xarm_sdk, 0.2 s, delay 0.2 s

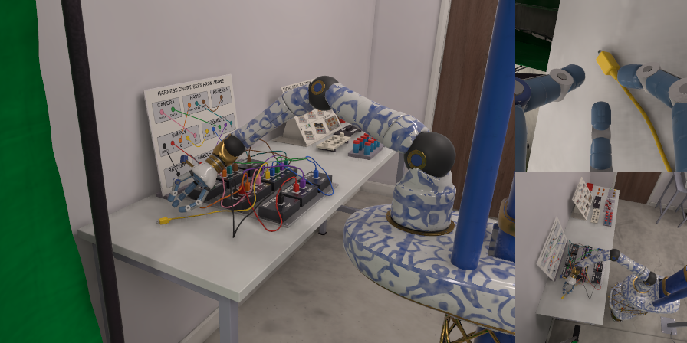R 712 161 852, 31 76 -57, -22 -53 -82, 32, tips 0 -24 147, 21 12 147, -21 12 147. Base. Camera -92 1018 1375, 49 -80 -34, -85 -52 0
arm.set_servo_cartesian([712.2, 160.6, 852.3, -125.0, 0.2, -22.1])
arm.set_gripper_position(190)
arm.move_thumb(0.0, -23.6, 146.7)
arm.move_index(20.6, 12.2, 146.6)
arm.move_middle(-20.8, 12.1, 146.9)
base.move(0.0, 0.0, 0.0)

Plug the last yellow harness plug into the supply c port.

arm.set_servo_cartesian([718.3, 177.9, 845.2, -125.0, 0.1, -24.6])
arm.move_thumb(0.0, -23.9, 146.4)
arm.move_index(21.1, 12.9, 146.1)
arm.move_middle(-20.8, 12.3, 146.9)
